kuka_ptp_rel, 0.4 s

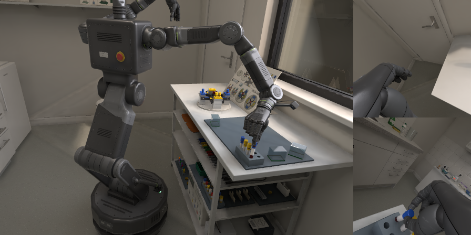R joints -10 102 -88 64 -53 65 -40, -178 -735 929, -33 4 -94, -91 24 33, 3, tips 15 35 124, 16 61 125, 6 44 71, -10 40 63, -21 39 56. L joints 106 -3 -57 68 55 -111 59, 498 -69 1339, 0 0 -100, -100 0 0, 96, tips 15 12 123, 21 -106 124, 4 -106 125, -13 -107 122, -28 -104 102. Torso joints 376. Base. Camera -1015 -755 1367, 84 36 -41, 41 -91 4

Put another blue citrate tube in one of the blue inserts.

R: PTP_REL {A1 0.05, A2 2.26, A3 0.43, A4 1.78, A5 -0.11, A6 0.65, A7 -0.10}
R: GRIP(0.0)
R: SET_middle({middle_x 0.1, middle_y 0.2, middle_z -3.2})
R: SET_ring({ring_x 0.2, ring_y 0.3, ring_z -3.1})
R: SET_little({little_x -0.8, little_y 0.6, little_z -2.2})
